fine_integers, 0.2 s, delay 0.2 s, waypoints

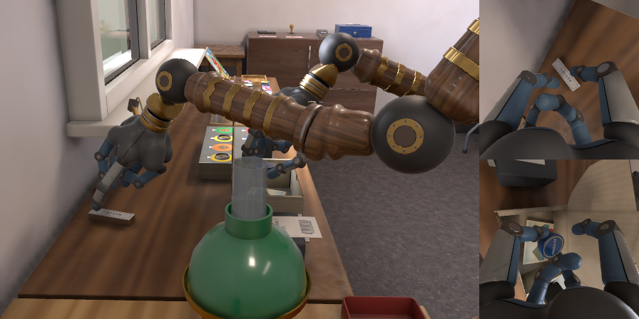R 589 24 129, 48 31 -82, 80 -53 27, 47, tips 0 -40 177, 47 0 179, -28 26 185, 26 0 113. L 864 171 85, 53 1 -85, 2 -100 0, 85, tips 0 42 179, 12 0 170, 0 -62 183, 26 0 113. Base. Camera 367 916 494, 27 -89 -37, -95 -30 2
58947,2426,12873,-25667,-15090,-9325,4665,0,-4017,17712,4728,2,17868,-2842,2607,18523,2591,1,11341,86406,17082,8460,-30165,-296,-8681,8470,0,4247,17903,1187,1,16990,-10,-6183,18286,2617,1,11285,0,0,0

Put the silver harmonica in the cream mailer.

58907,2512,12878,-25668,-15090,-9322,3168,0,-3551,17577,4719,2,17860,-2543,1520,18229,2537,1,11274,86447,17121,8510,-30167,-298,-8679,6499,0,4207,17818,3102,1,17651,-10,-4131,18117,2632,1,11280,-88,25,1
